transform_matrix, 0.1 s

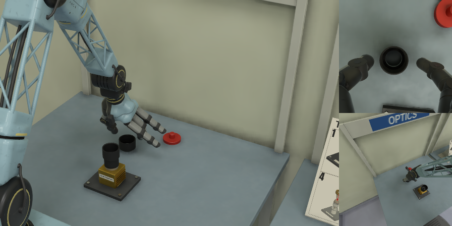R 724 80 72, 34 1 -94, 11 -99 3, 75, tips 0 -50 176, 30 122 159, 0 48 179, -30 125 157. Base. Camera -512 -731 1063, 75 39 -53, 47 -88 2
matrix: 0.933 0.105 0.344 0.724 0.109 -0.994 0.010 0.080 0.343 0.028 -0.939 0.072; gripper: 0.075; thumb: 0.000 -0.050 0.176; index: 0.030 0.122 0.159; middle: 0.000 0.048 0.179; ring: -0.030 0.125 0.157
base: 0.000 0.000 0.000

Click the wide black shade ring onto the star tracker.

matrix: 0.932 0.105 0.346 0.723 0.108 -0.994 0.011 0.080 0.345 0.027 -0.938 0.062; thumb: 0.000 -0.051 0.176; index: 0.030 0.125 0.156; ring: -0.030 0.125 0.158
